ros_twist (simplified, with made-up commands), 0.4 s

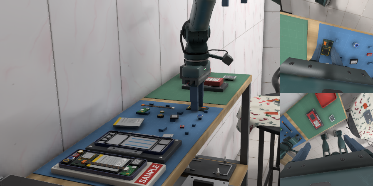R 416 30 282, 0 0 -100, 0 -100 0, 110. L 376 306 13, 0 0 -100, -27 96 0, 32. Camera -260 1240 382, 65 -71 -28, -75 -66 -4

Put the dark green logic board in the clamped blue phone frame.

right_twist: {linear: {x: 0.000, y: 0.000, z: 0.000}, angular: {x: 0.00, y: 0.00, z: 0.00}}
right_gripper: {position: 0.110}
left_twist: {linear: {x: 0.001, y: 0.003, z: 0.028}, angular: {x: 0.00, y: 0.00, z: -0.02}}
left_gripper: {position: 0.028}
